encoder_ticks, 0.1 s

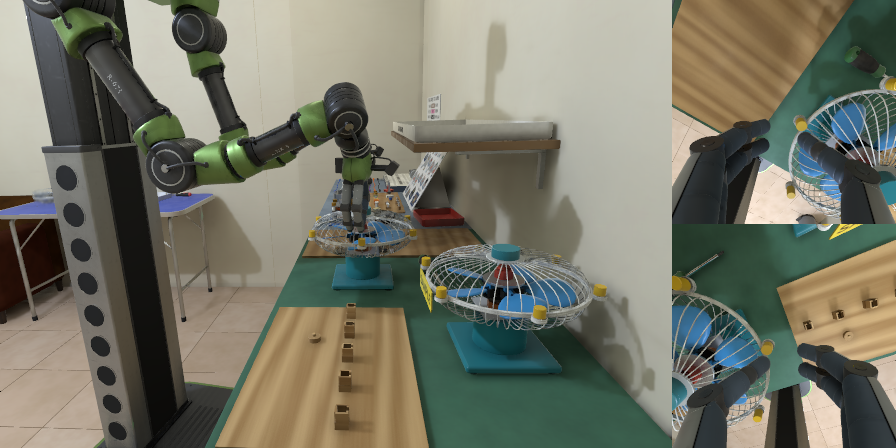R joints -4 24 88 41 -101 111, 605 -114 196, 0 0 -100, -9 -100 0, 29, tips 0 -24 145, 12 23 147, -12 23 146. L joints 5 9 109 32 -92 134, 544 200 197, 0 0 -100, 64 -77 0, 29, tips 0 24 146, 12 -23 147, -12 -23 147. Torso joints 713. Base. Camera 764 -911 407, -24 94 -25, 97 24 -3
2003,2319,3053,2509,898,3315,29,0,-24,145,12,23,147,-12,23,146,2101,2154,3291,2411,999,3572,29,0,24,146,12,-23,147,-12,-23,147,713,0,0,2048

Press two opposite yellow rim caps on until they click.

2002,2319,3053,2509,898,3316,30,0,-24,146,12,24,147,-12,22,146,2101,2154,3291,2411,999,3572,30,0,24,146,12,-23,147,-12,-23,147,713,0,0,2048
